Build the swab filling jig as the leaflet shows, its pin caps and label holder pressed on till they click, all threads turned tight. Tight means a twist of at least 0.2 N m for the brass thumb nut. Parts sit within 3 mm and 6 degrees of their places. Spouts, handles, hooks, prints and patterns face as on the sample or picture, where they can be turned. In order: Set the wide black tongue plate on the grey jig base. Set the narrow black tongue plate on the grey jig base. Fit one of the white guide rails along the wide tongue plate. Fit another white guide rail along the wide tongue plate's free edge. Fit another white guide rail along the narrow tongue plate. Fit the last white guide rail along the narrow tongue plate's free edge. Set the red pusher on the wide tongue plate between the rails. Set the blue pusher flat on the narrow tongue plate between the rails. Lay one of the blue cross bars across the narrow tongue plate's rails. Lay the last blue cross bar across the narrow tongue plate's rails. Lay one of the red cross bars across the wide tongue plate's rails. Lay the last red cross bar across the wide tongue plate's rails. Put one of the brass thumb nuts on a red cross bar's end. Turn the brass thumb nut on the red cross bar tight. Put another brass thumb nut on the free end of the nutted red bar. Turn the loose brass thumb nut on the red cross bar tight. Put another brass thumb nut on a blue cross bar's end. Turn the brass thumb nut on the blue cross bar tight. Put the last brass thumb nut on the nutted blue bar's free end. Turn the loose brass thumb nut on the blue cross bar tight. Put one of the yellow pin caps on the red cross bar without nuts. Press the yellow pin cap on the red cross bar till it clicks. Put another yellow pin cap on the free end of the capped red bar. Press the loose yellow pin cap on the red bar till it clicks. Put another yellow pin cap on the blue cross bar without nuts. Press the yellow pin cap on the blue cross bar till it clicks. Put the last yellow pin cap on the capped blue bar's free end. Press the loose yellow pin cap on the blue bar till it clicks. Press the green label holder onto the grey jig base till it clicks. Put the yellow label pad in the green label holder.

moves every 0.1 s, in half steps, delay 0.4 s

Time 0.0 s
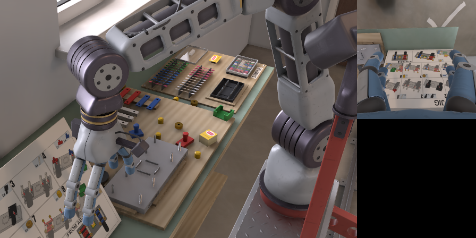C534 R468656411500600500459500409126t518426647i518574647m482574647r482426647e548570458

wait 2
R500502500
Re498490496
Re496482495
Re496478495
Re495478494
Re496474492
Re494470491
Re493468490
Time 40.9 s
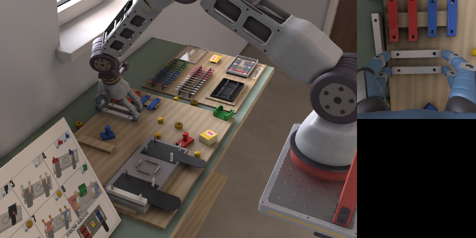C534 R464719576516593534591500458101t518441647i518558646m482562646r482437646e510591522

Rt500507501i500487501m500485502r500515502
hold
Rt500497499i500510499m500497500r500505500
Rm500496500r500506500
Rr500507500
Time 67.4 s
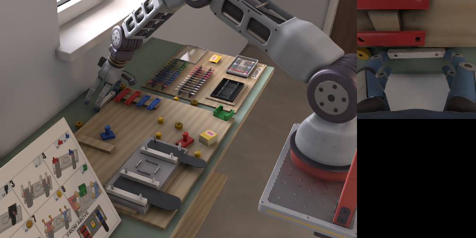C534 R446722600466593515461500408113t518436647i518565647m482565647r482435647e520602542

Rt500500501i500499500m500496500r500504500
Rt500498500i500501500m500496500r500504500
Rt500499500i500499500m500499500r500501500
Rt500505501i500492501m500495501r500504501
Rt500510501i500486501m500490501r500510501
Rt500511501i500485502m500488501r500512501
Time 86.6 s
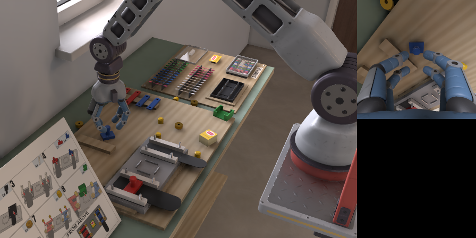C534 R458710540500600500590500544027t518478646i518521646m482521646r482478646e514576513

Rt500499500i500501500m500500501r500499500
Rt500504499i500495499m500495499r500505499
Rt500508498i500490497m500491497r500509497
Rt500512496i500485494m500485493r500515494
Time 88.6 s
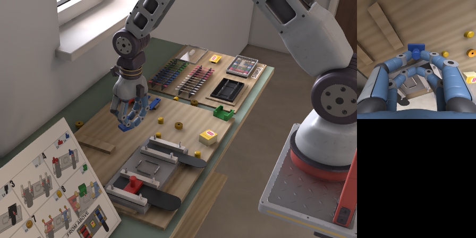C534 R476701532499600501574500568012t518486646i518514646m482505643r482493643e525560507

R558524473501474498500
R539526482500482497500
R520518490
R507506498
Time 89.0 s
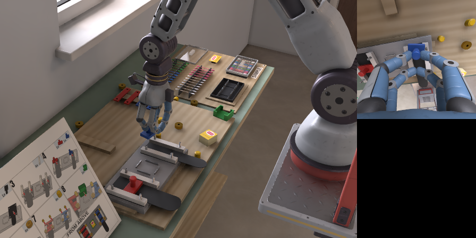C534 R493701525499600500552501585012t518486646i518514646m482505643r482493643e532553505

R500502500500500500500
hold
hold
R500502500
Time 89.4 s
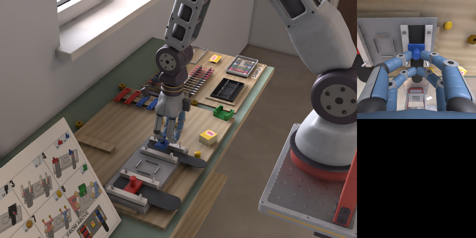C534 R502705520500600500539500592012t518486646i518514646m482505643r482493643e531553505

R502506501
R502510501
R502510501
R500510500
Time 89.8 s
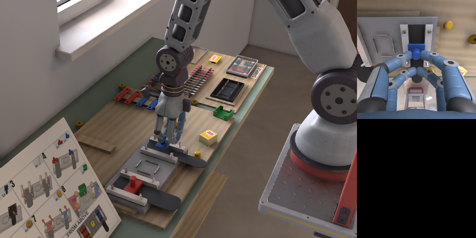C534 R502705520500600500539500592012t518486646i518514646m482505643r482493643e531553505

R500510500
R500510500
R500510500
Ri500487495
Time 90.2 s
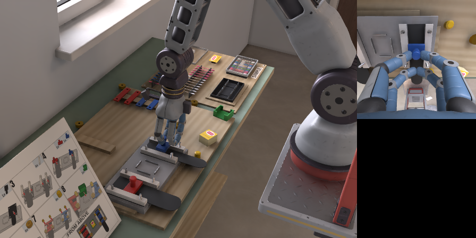C534 R502707521500600500539500592012t518486646i518514646m482505643r482493643e530555506

R500500500
Ri500489496
Rt500514494
hold
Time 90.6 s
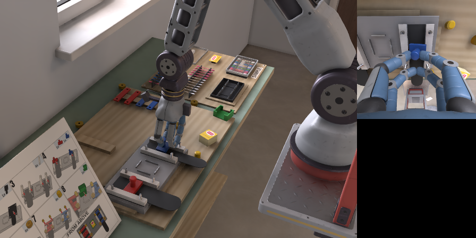C534 R502709520500600500539500592012t518484647i518512644m482505643r482493643e529556506

hold
hold
R500500500500498500500
R502500501500494500500
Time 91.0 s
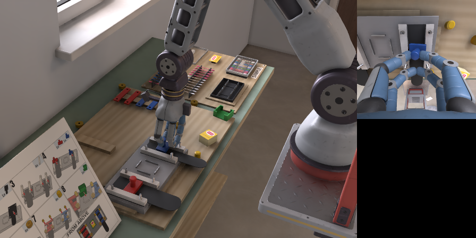C534 R502708521500600500539500592012t518484647i518512645m482505643r482493643e529556506

R503500502500490500500
R503504502500492500500
R502508501
R500508500
hold
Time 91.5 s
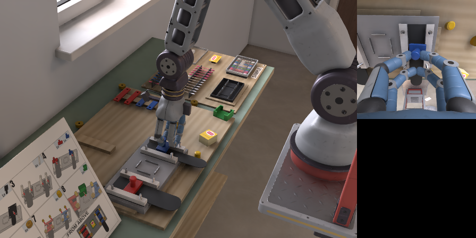C534 R502708521500600500537500593012t518485647i518513645m482505643r482493643e529555506

Ri500489497
hold
R500500500500500500500
hold
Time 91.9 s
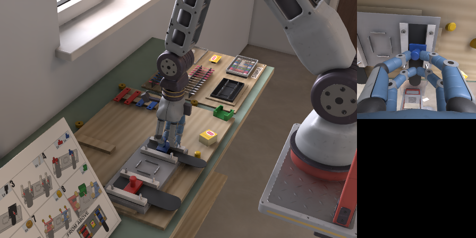C534 R502709521500600500534500594012t519484647i518512644m482505643r482493643e529556507

hold
hold
R500500500
hold
hold
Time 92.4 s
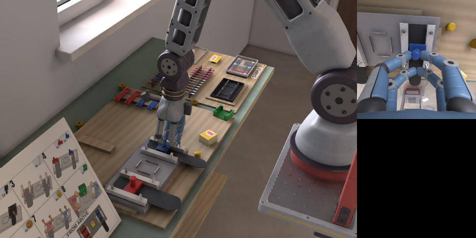C534 R502708521499600501534500594012t519485647i518513645m482505643r482493643e529555506

hold
R500500500m500494497r500506497
Rm500495497r500505497
hold
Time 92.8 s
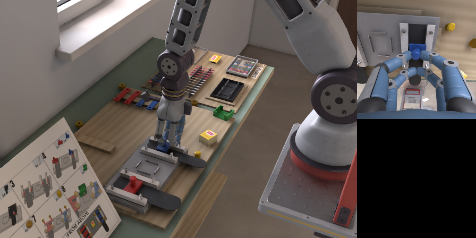C534 R503708521500600501534500594012t519485646i518513645m482505643r482493643e529555506

hold
hold
R500504500t500507497i500493498m500498499r500502499
R500508500t500501500i500499500m500501500r500499500
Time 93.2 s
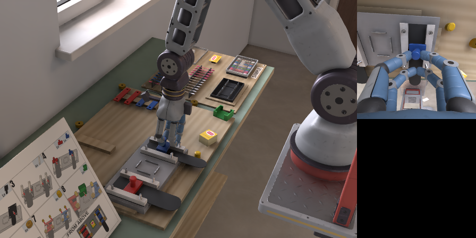C534 R503708521500600501534500594012t519485646i518514645m482505643r482493643e530555506

R500508500t500499500i500501500m500502500r500498500
Rm500502500r500498500
R502504501t500500499i500501500m500502500r500498500
Ri500501500
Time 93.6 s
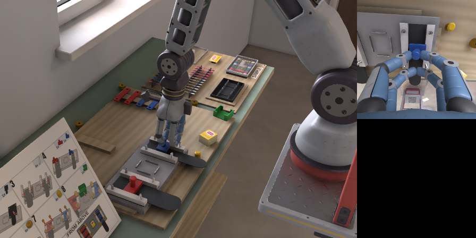C534 R503708521500600501534500594012t519485646i518514645m482506642r482493642e529555506

Rt500498500i500503500m500503500r500498500
Rt500497500m500502500
Rt500498500i500501500
hold
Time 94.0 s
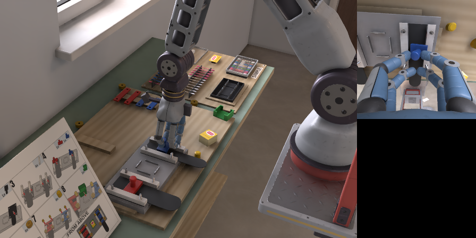C534 R503709521500600500534500594016t519483647i518515646m482508643r482491642e529556507

hold
Rm500499500
hold
hold
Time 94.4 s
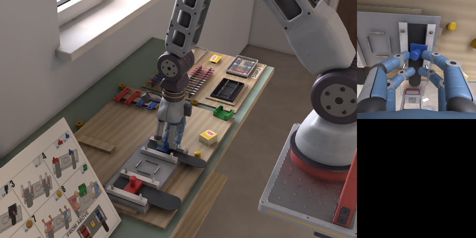C534 R503709521500600500534500594021t519481647i518518646m482510643r482489642e529556507

R498498499i500501501m500507504r500493504
R497496498t500504499i500496499m500503502r500498502
Rt500501500i500500501m500505503r500494503
Rt500504500i500497500m500499501r500500501
Rt500504501i500497501r500502502
Ri500496500
Rt500501500i500498500r500501500
Rt500505497i500492497m500494498r500506497
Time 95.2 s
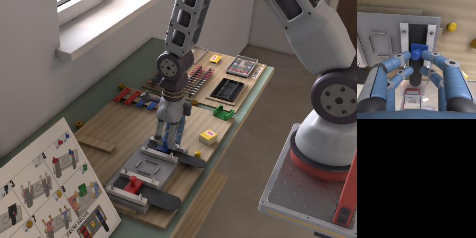C534 R502709520500600500534500594017t519483646i518516646m482514645r482485645e529556506

Rt500510495i500486494m500488495r500511494
Rt500512495i500484493m500486494r500513494
hold
Rt500512496i500483493r500508497
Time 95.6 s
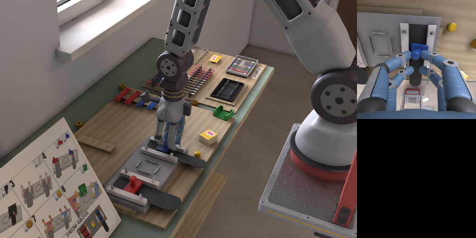C534 R502709520500600500534500594015t519484648i518515647m482513646r482486647e529556506

Rt500511496m500492497
hold
hold
R500500497500498500500
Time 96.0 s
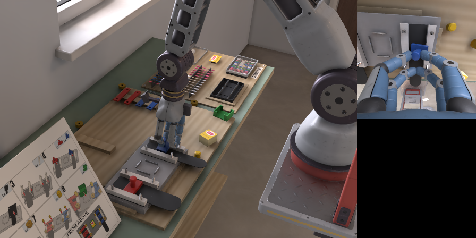C534 R502709521500600500534500594013t519486646i518514646m482505643r482493643e529556506

R499500494500496500500
R498500493
R496500495
R498502496
R500504500
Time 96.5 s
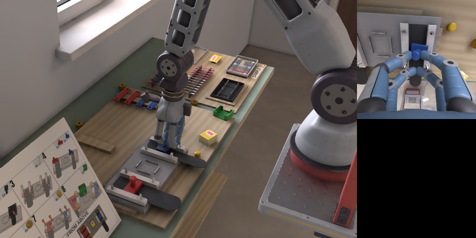C534 R502709520500600500534500594012t519486646i518514646m482505644r482493643e529556506

hold
R502504504
R504504505
R502504507
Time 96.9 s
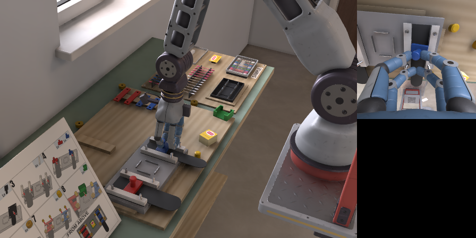C534 R502709519500600500533500595012t519486646i518514646m482505644r482493643e528556506

R504504505
R502504504
R502502504
hold
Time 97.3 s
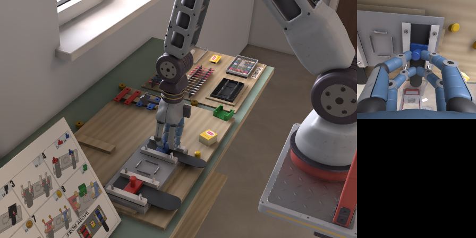C534 R502710520500600500533500595012t519486646i518514646m482505644r482493643e528557506

hold
hold
hold
R500502500t500508497i500487495m500494497r500506497
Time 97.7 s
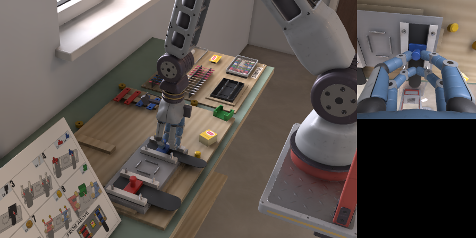C534 R502710521499600500532500595012t518486646i518514646m482505644r482493643e528557507

Rt500503499i500496498m500498499r500502499
Rt500499500i500501500m500501500r500499500
hold
Rt500499500m500501500r500499500
Rt500499500i500500499m500501500r500499500
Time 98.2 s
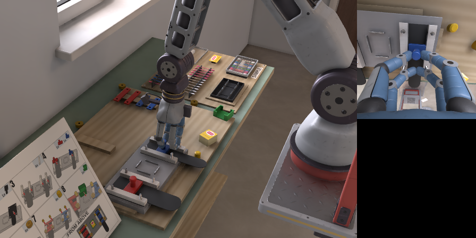C534 R502710521500600500532500595012t518486646i518515647m482505644r482493644e528557507

Rt500497500i500502500m500503500r500497500
Rt500495500i500504500m500503500r500497500
Rt500497500i500503500m500504500r500496500
Rt500499500m500508502r500494502
Rm500508502r500494502
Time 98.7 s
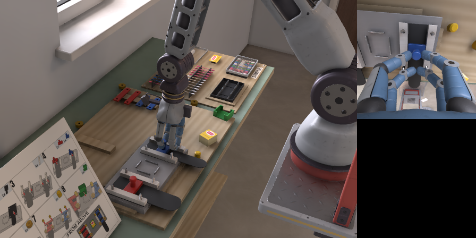C534 R502711521500600500533500595016t518484646i518516647m482507644r482491644e528557507

R500498500500508500500m500507502r500495502
R500498497500516500500r500496501
R500498497500514500500m500504501
hold
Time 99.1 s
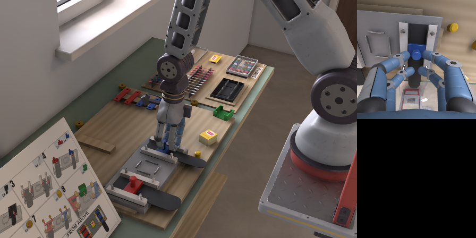C534 R502711521500600500533500595023t518480646i518520647m482511644r482487644e528557507

Rm500501500
Rm500501500
R500498500
R500484503
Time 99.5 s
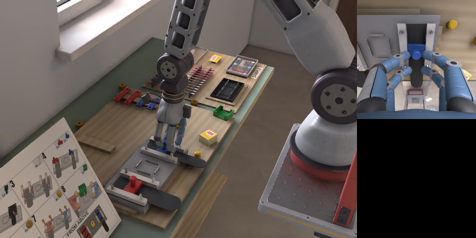C534 R502710520500600500540500592023t518480646i518520647m482518646r482481646e528557507

R500468507t500498500i500502500m500503500r500498500
R496466522499500504500t500494500i500506500m500506500r500494500
R490472543500502507500t500491500i500509500m500509500r500491500
R486480572502502511500t500490500i500511500m500511500r500489500
R480482590503500512500t500489500i500511500m500512500r500488500
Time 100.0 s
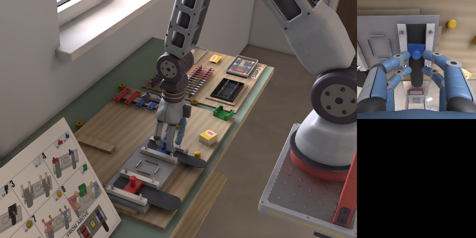C534 R502709521500600500540500592023t518480646i518520647m482519646r482481646e529556507

R479488602505500514500t500489500i500511500m500512500r500488500
R478492603506502515500t500489500i500511500m500512500r500488500
R479498604506502515500t500489500i500512500m500512500r500488500
R479502604508500516500t500489500i500512500m500512500r500488500
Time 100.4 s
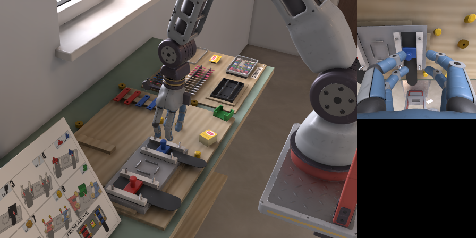C534 R501703529495600500541502591040t518472646i518528647m482527646r482473646e535553509

R479504604508500516500i500509500
R479506604509502514500
R478512603509502514500
R479516602509502514500
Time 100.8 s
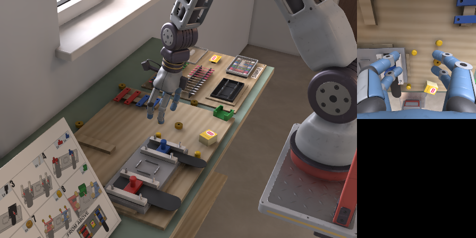C534 R496701550485599504541503591067t518458647i518541647m482542646r482458646e539555519

R481520596509502512500
R483524582509500512500
R486530559507500508500
R492530537504500505500
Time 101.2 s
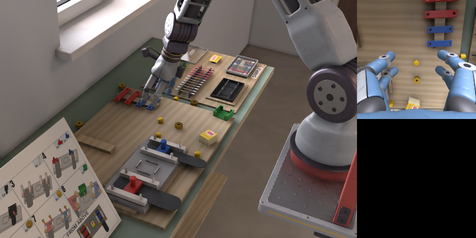C534 R491703572474596509541502591083t518450647i518550647m482550646r482450646e541561530

R495520516
hold
hold
hold
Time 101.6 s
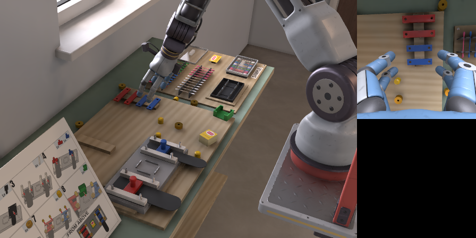C534 R488708589467593514542501591083t518450647i518550647m482550646r482450646e541569539

R498510499502500501500
R496522499502498501500
R496532499
R497530500t500503500i500499500m500498500r500502500
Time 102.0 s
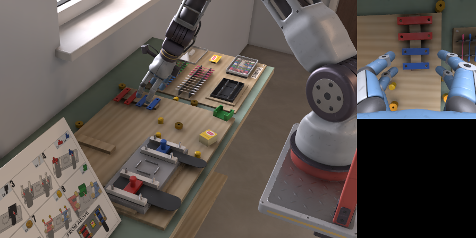C534 R487710591466593515542501591083t518450647i518550647m482550646r482450646e540572541

R500530500
R500526500t500506500i500493500m500492500r500508500
R501516498t500501500i500499500m500498500r500502500
Rt500499500i500499500m500498500r500502500
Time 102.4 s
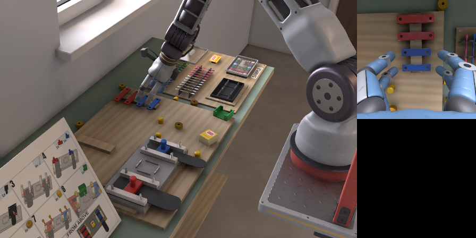C534 R486714591465593515541500591083t518450647i518550647m482550646r482450646e539575543

R500500500t500499500m500502500r500498500
Rt500499500i500498500m500498500r500502500
R500500500t500503500i500495500m500495500r500505500
Rt500505500
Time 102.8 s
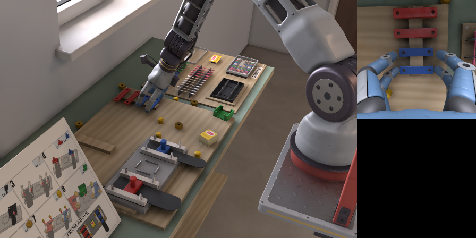C534 R486719591465593515541500591075t518455647i518546647m482545646r482455646e537578544

Ri500495500m500499500r500501500
Rt500505500i500496500
Rt500502500i500496500m500495500r500505500
Rt500505499i500492499m500489499r500511499
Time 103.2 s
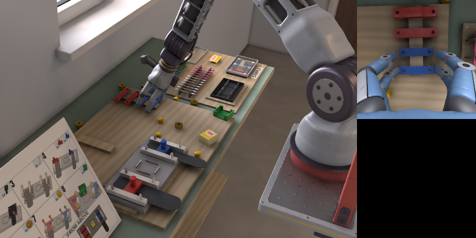C534 R486719591465593515541500591075t518454647i518545647m482544646r482456646e537578544

Rt500507499i500488498m500484499r500516499
hold
Rt500498501i500505501m500496500r500504500
Rm500495500r500505500
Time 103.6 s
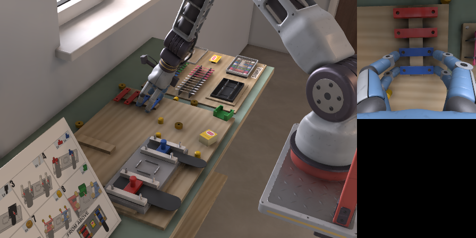C534 R486719591465593515541500591064t518460647i518540647m482544646r482456646e537578544

hold
Rm500493500r500507500
Rt500499500
Rm500492500r500508500
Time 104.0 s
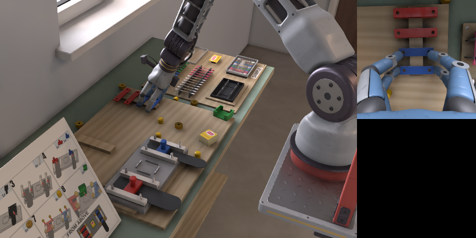C534 R486719591465593515541500591049t518465646i518531646m482543647r482457647e537578544

R500496500m500491500r500509500
R500478500m500490500r500510500
R500458500m500489499
R502444494502494497500r500511499
R504440485503482492500m500488499r500512499
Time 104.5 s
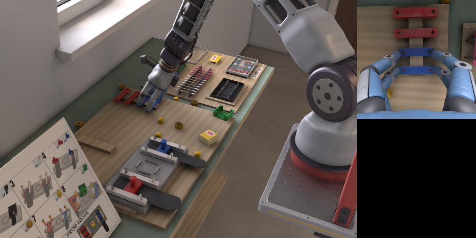C534 R486719591465593515541500591061t518461647i518539647m482543647r482457647e537578544

R509444464505458486500m500488499r500513499
R516456445510436480500m500487499
R520468430511418476500m500486498r500514498
R521476426509410474500r500515498
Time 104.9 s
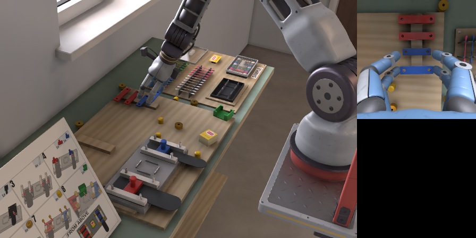C534 R487710590466593515538499593061t518461647i518539647m482543647r482457647e539573542

R524482425506408475500m500485498
R523486422505406476500r500516498
R523490422501406478500m500484498
R522492424499406482500m500483498r500517498
